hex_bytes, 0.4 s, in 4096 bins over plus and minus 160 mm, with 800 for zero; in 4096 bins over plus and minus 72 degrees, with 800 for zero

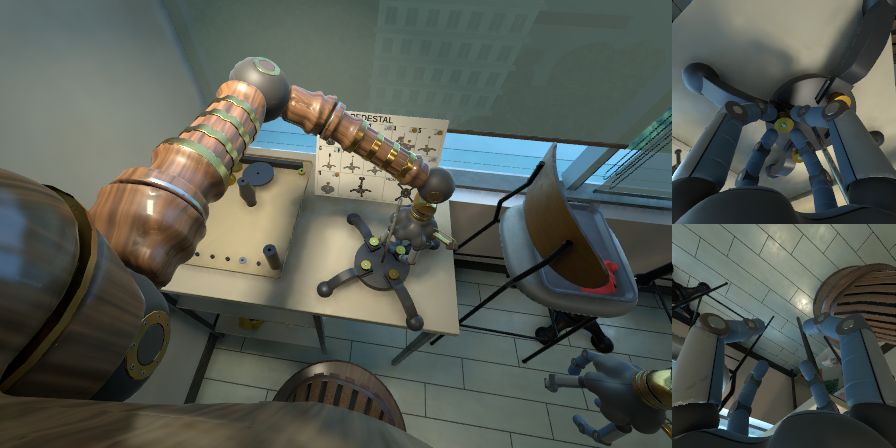R 555 769 30, 0 100 0, -95 0 31, 80, tips 0 -50 179, 50 0 179, 0 50 179, -50 0 179. L 196 773 413, -10 99 -4, 6 -3 -100, 34, tips 0 27 179, 27 0 179, 0 -27 178, -27 0 178. Base. Camera 1702, 0 84 55, 100 0 0

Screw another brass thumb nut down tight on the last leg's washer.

80080080080080080097E80080080080080080080080080080080080080F7FC8237F57FB82BE168007B68077A97FF80280883F802848800802800800800
